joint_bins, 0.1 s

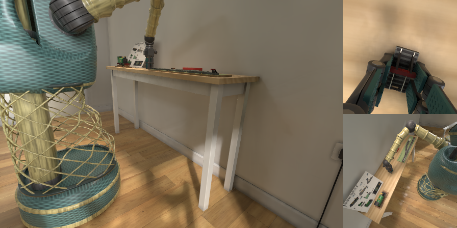R joints 122 -3 52 89 -51 -58 77, 691 220 820, 0 0 -100, -12 -99 0, 31. Torso joints 490. Base. Camera -78 -1081 855, 59 75 -29, 79 -61 4

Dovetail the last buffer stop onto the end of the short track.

130 129 129 129 130 126 127 1 128 128 128 128
